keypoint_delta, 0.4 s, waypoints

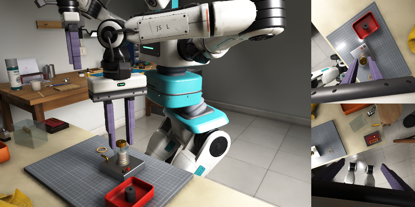R -288 115 820, 0 100 0, -42 0 91, 128. L -89 270 522, 0 100 0, -88 0 -47, 35. Base. Camera 364, 0 31 95, 100 1 0

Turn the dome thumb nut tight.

R500500500 L500500501540499470458499527 B500500500
